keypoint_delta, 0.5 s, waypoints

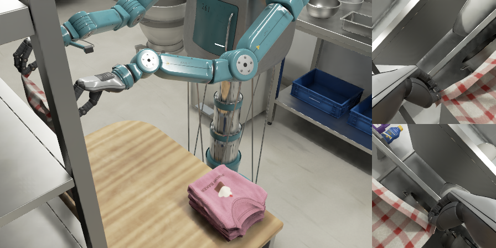R -465 571 968, -50 73 -46, -54 -68 -49, 0, tips 15 47 122, 20 54 124, 4 55 124. L -272 571 753, -50 73 -46, 55 68 49, 0, tips 16 -42 123, 22 -57 125, 4 -56 125. Base. Camera 1848, 0 62 78, 100 0 0

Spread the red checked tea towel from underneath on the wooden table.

R499501500499500499499500500t503517492i500486494m501493497 L499501499500500501500499501t502479490i497515494m500507496 B500500500
